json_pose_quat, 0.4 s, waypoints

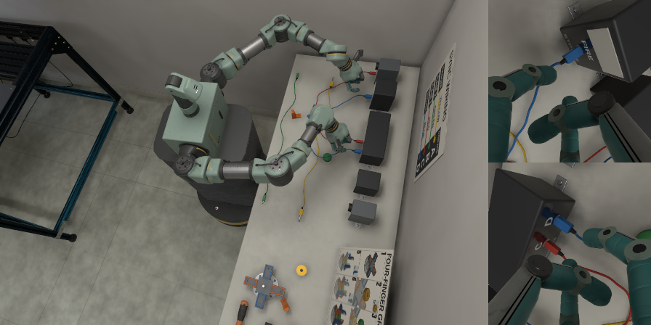R 647 35 128, 50 -8 -86, -85 15 -51, 34, tips 0 28 103, 20 12 147, -20 11 146. L 675 342 128, 50 -1 -87, 87 -1 50, 33, tips 0 -28 103, 20 -12 147, -20 -11 147. Base. Camera 563 -563 1437, -24 32 -91, 96 19 -19
{"right": {"position": [0.647, 0.035, 0.128], "rotation": [0.170, -0.620, 0.740, -0.199], "gripper": 0.034, "thumb": [0.000, 0.028, 0.103], "index": [0.020, 0.012, 0.147], "middle": [-0.020, 0.011, 0.146]}, "left": {"position": [0.675, 0.342, 0.128], "rotation": [0.185, 0.686, 0.679, 0.182], "gripper": 0.033, "thumb": [0.000, -0.028, 0.103], "index": [0.020, -0.012, 0.147], "middle": [-0.020, -0.011, 0.147]}, "base": [0.000, 0.000, 0.000]}

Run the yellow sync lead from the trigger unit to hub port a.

{"right": {"position": [0.583, -0.065, 0.142], "rotation": [0.110, -0.405, 0.877, -0.236]}, "left": {"position": [0.621, 0.365, 0.142], "rotation": [0.131, 0.482, 0.837, 0.223], "index": [0.020, -0.011, 0.147]}}
